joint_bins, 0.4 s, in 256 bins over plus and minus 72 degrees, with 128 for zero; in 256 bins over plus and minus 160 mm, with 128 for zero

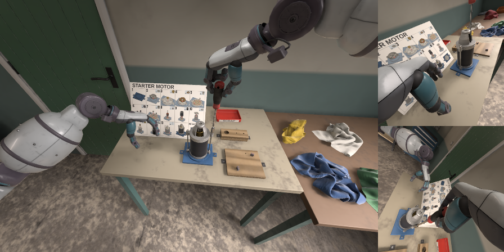R joints 143 50 -107 119 98 -46 0, 642 -55 372, 20 -2 -98, 38 92 6, 11, tips 22 37 152, 23 82 155, 9 55 79. L joints 49 56 -22 116 80 -70 5, 618 244 127, -18 -25 -95, -81 58 0, 84, tips 22 -6 153, 33 -110 155, 9 -110 154. Torso joints 466. Base. Camera 205 8 610, 73 7 -68, 9 -100 0

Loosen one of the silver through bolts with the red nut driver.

109 126 147 111 168 108 53 1 128 128 128 128 128 128 128 128 128 128 128 128 128 128 128 128 181 128 128 128 128 128 128 128 128 128 128 128 128 128
